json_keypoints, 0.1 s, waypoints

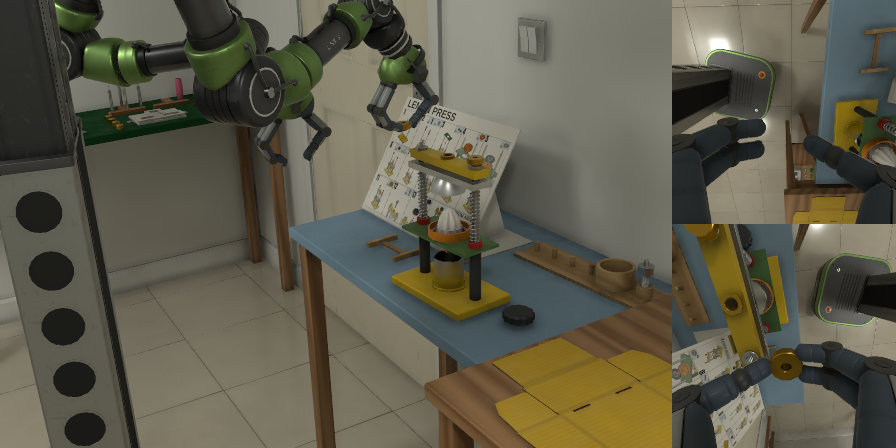R 503 110 332, -1 0 -100, -98 -22 1, 21, tips 0 -19 129, 12 18 130, -12 20 130. L 302 155 283, 0 0 -100, 99 13 0, 34, tips 0 27 130, 12 -25 131, -12 -25 131. Base. Camera 59 -1288 732, 20 91 -37, 97 -24 -7
{"right": {"points": [504.0, 110.7, 451.6, 523.0, 114.9, 331.4, 482.9, 105.9, 331.8], "thumb": [0.0, -19.1, 129.0], "index": [11.5, 18.5, 130.4], "middle": [-11.5, 19.5, 130.4]}, "left": {"points": [301.4, 154.5, 402.7, 328.6, 158.4, 282.8, 274.7, 151.4, 282.7], "thumb": [0.0, 26.5, 129.6], "index": [11.5, -24.7, 130.7], "middle": [-11.5, -25.0, 130.5]}, "base": [0.0, 0.0, 0.000]}

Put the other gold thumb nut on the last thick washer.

{"right": {"points": [535.9, 138.5, 460.3, 548.7, 142.4, 340.4, 523.6, 134.4, 340.3], "thumb": [0.0, -15.8, 126.8], "index": [11.5, 15.4, 128.8], "middle": [-11.5, 16.0, 128.9]}, "left": {"points": [301.0, 154.7, 403.3, 328.1, 158.6, 283.4, 274.4, 151.6, 283.2], "thumb": [0.0, 26.5, 129.7], "index": [11.5, -24.6, 130.1], "middle": [-11.5, -24.8, 130.5]}, "base": [0.1, 0.2, 0.000]}
